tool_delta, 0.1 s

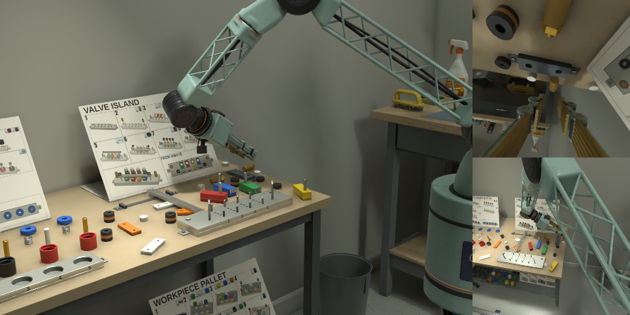R 21 554 1930, 57 57 59, -72 0 69, 33. Base. Camera 621, -1 28 96, 100 2 0

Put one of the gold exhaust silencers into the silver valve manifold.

R502500501500501500500 B500500500
